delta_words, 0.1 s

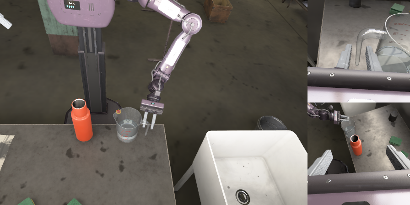R -390 403 523, 73 68 -10, -15 1 -99, 110. L 104 851 559, -13 38 -92, -99 -2 13, 28. Camera 944, 12 76 64, 99 -15 0

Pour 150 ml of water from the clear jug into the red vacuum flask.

R right 0 tipaway 0 L left 2 down 5 near 12 tipaway 0
